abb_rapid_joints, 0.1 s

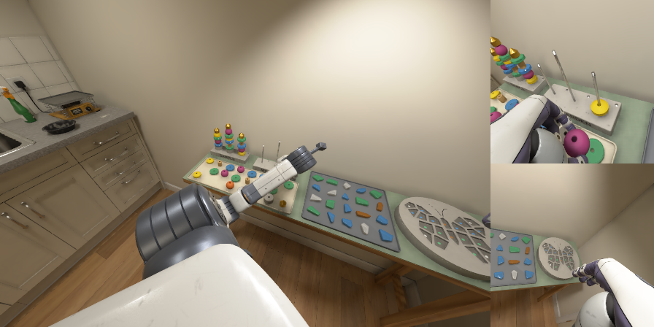R joints 117 15 -78 101 -98 101 -96, 477 31 423, 0 0 -100, 100 0 0, 96, tips 15 -12 123, 21 106 124, 4 106 125, -13 107 122, -28 104 102. L joints 16 31 2 113 -6 -109 87, 514 459 107, 33 0 -94, -2 -100 0, 20, tips 15 -21 124, 15 -69 125, 7 -43 66, -9 -40 58, -21 -39 53. Torso joints 687. Base. Head 63 40. Camera 89 76 609, 35 68 -64, 89 -46 0
T_ROB_R: MoveAbsJ [116.5,15.2,-77.8,101.1,-98.3,101.1,-95.9], vmax, fine, tool0;
T_ROB_R: g_MoveTo 96.0;
T_ROB_R: Set_thumb [14.9,-12.0,123.1];
T_ROB_R: Set_index [21.1,105.6,124.2];
T_ROB_R: Set_middle [3.9,106.3,125.3];
T_ROB_R: Set_ring [-12.5,106.7,121.6];
T_ROB_R: Set_little [-28.1,104.4,102.2];
T_ROB_L: MoveAbsJ [15.7,31.2,1.8,112.7,-5.8,-108.9,87.4], vmax, fine, tool0;
T_ROB_L: g_MoveTo 20.2;
T_ROB_L: Set_thumb [15.1,-21.0,124.4];
T_ROB_L: Set_index [14.8,-69.0,125.5];
T_ROB_L: Set_middle [6.5,-43.3,65.8];
T_ROB_L: Set_ring [-9.4,-39.9,58.2];
T_ROB_L: Set_little [-21.1,-39.3,52.8];
Set_torso [687.0];
Set_base [0.0,0.0,0.0];
Set_head [62.7,39.8];

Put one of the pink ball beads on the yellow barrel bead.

T_ROB_R: MoveAbsJ [116.5,15.2,-77.8,101.1,-98.2,101.1,-95.9], vmax, fine, tool0;
T_ROB_L: MoveAbsJ [23.7,33.5,2.4,107.9,-3.6,-110.6,83.2], vmax, fine, tool0;
T_ROB_L: g_MoveTo 5.2;
T_ROB_L: Set_thumb [16.1,-32.7,122.4];
T_ROB_L: Set_index [16.8,-57.7,123.2];
T_ROB_L: Set_middle [6.5,-43.3,64.3];
T_ROB_L: Set_ring [-9.6,-39.9,58.0];
T_ROB_L: Set_little [-20.9,-40.0,51.9];
Set_base [-0.1,-0.2,0.0];
Set_head [62.6,39.7];
